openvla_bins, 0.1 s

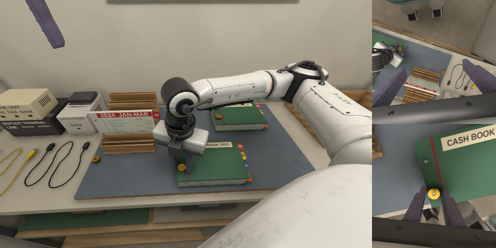R -13 136 459, 0 72 69, 94 22 -24, 34. L -203 -73 130, 0 73 69, -87 34 -36, 128. Base. Head -30 43. Camera 494, 0 -73 -69

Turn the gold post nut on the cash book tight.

128 128 128 128 95 97 68 128 128 128 128 128 128 255 128 128 128 128 128
